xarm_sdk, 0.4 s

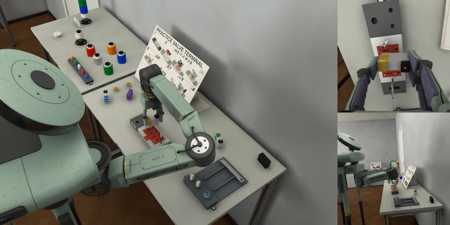R 548 234 98, 0 0 -100, 100 -1 0, 53. Base. Camera 152 -645 1115, 33 62 -71, 88 -47 1
arm.set_servo_cartesian([548.3, 234.4, 98.3, 179.7, -0.1, 89.5])
arm.set_gripper_position(377)
base.move(0.0, 0.0, 0.0)

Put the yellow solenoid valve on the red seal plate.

arm.set_servo_cartesian([534.0, 242.1, 82.9, 179.8, -0.1, 96.4])
arm.set_gripper_position(294)
base.move(-0.1, 0.1, 0.0)
